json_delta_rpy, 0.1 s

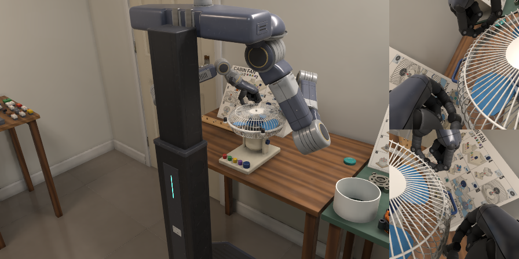R 402 -120 180, 4 6 -100, 64 76 7, 3, tips 17 34 106, 18 58 108, 6 45 63, -10 42 56, -22 42 51. L 399 68 175, 5 -5 -100, -72 69 -7, 3, tips 18 -33 107, 18 -57 108, 7 -45 62, -10 -43 55, -22 -42 50. Base. Camera -843 -822 811, 63 64 -44, 69 -72 -6

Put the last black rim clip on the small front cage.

{"right": {"position": {"x": -0.3, "y": -0.3, "z": -0.7}, "grip": 0.00}, "left": {"grip": 0.00, "thumb": {"thumb_x": -0.1, "thumb_y": -1.7, "thumb_z": -0.8}}}
